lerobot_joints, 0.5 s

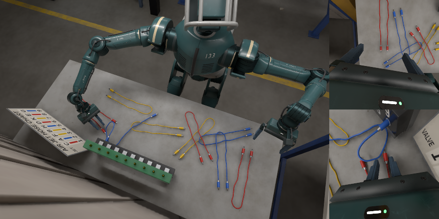R joints 79 65 -97 65 -48 61 -81, 535 -403 843, 25 56 -79, 91 -42 -1, 29. L joints 112 96 -90 119 -87 90 13, 376 427 1038, 35 -5 -93, -19 -98 -1, 110. Torso joints 354. Base. Camera 744 116 1935, -36 -18 -91, -37 93 -3
{"right_j1.pos": 78.9, "right_j2.pos": 64.7, "right_j3.pos": -97.2, "right_j4.pos": 65.1, "right_j5.pos": -47.6, "right_j6.pos": 61.4, "right_j7.pos": -80.7, "right_grip.pos": 26, "left_j1.pos": 111.8, "left_j2.pos": 95.6, "left_j3.pos": -89.6, "left_j4.pos": 119.2, "left_j5.pos": -86.5, "left_j6.pos": 90.1, "left_j7.pos": 13.3, "left_grip.pos": 100, "t1.pos": 354.2, "forward.pos": 0.0, "left.pos": 0.0, "turn_left.pos": 0.0}

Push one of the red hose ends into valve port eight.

{"right_j1.pos": 75.8, "right_j2.pos": 61.2, "right_j3.pos": -97.0, "right_j4.pos": 63.1, "right_j5.pos": -47.0, "right_j6.pos": 57.7, "right_j7.pos": -80.6, "right_grip.pos": 26, "left_j1.pos": 111.8, "left_j2.pos": 95.7, "left_j3.pos": -89.6, "left_j4.pos": 119.2, "left_j5.pos": -86.5, "left_j6.pos": 90.1, "left_j7.pos": 13.3, "left_grip.pos": 100, "t1.pos": 354.2, "forward.pos": -0.1, "left.pos": 0.0, "turn_left.pos": 0.0}
